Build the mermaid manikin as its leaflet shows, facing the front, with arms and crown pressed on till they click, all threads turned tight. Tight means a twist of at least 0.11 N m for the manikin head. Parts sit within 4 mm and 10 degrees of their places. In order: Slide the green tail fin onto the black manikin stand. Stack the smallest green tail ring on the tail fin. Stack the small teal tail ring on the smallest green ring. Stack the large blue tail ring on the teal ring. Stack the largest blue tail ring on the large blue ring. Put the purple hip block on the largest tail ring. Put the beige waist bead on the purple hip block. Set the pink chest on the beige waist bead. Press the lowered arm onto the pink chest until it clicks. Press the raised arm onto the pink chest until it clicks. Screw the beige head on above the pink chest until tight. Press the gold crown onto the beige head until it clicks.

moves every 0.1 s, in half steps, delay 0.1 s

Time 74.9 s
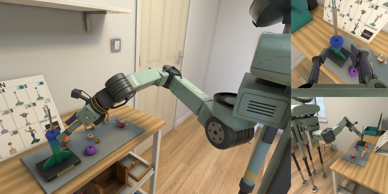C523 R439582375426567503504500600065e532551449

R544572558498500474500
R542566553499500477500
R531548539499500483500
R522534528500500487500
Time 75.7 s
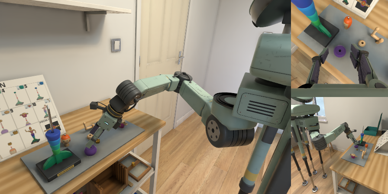C523 R452601391442582502504500600065e547560457

R496516501
R491534501
R489540503
R489536501
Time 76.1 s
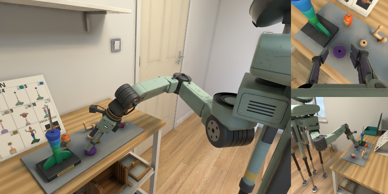C523 R451605391443582502504500600065e546561457

R489532501
R491526501
R496516501
hold
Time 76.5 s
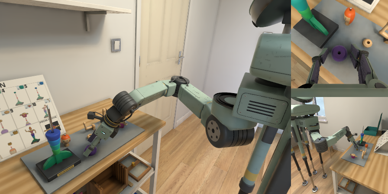C523 R449612391443582502504500600065e545565457

hold
R502500501500500500476
hold
R500500500
hold
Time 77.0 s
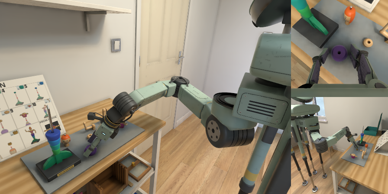C523 R449612391443582502504500600060e545566457

hold
hold
hold
hold
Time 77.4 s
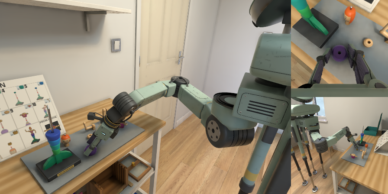C523 R449612391443582502504500600048e545566457

R500500500500500500490
hold
hold
hold
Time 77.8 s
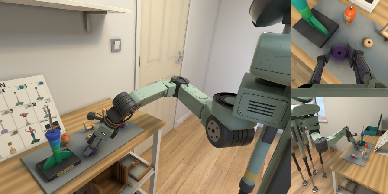C523 R449612391443582502504500600048e545566457

hold
R500476500
R499448497
R492426487
R483410476
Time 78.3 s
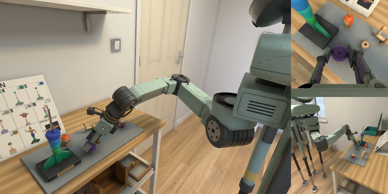C523 R448602390443582502504500600048e543561456

R479402468
R477400467
R477398467
R477402467
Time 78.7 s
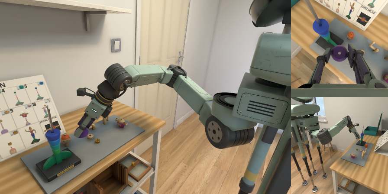C523 R444583384443582502504500600048e537551452

R476400465
R477404465
R479406468e457466459
R478412470e450484461
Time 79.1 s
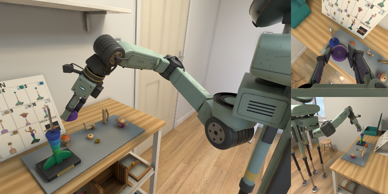C523 R439559376443582502504500600048e527537442

R480434477e462484467
R486458485e481480475
R492478491
hold
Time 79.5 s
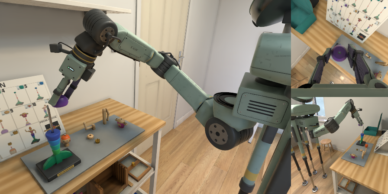C523 R436548372443582502504500600048e521535436

hold
hold
R479500502
R457502503
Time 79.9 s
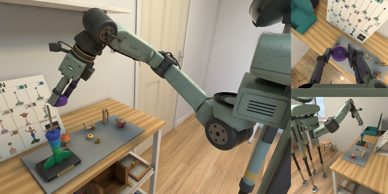C523 R435548372443582502504500600048e521534436

R453504502
R461504502
R476506503
R494514500
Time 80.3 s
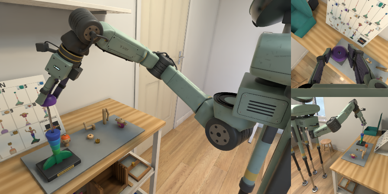C523 R426549373443582502504500600048e517534433

R500518500
R500520500
R500522500
R500522500
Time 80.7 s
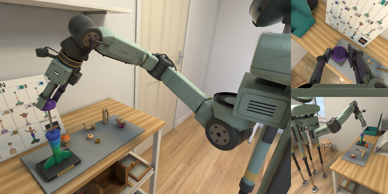C523 R425554372443582502504500600048e517537434

R500514500
hold
hold
R500516500
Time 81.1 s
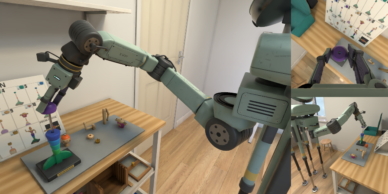C523 R425555372443582502504500600048e517537434

R500536500
R500556500
R499566502
R499562502
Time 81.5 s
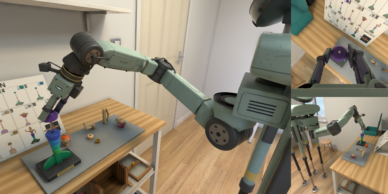C523 R425566372443582502504500600048e517542437

R500550500e497530510
R500538500
R500526500501500498516
R500512500
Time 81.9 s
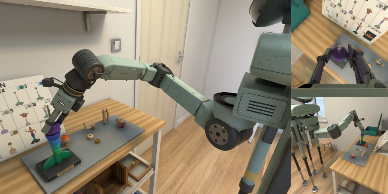C523 R425575372443582502504500600048e516547438

hold
hold
R500500500
hold
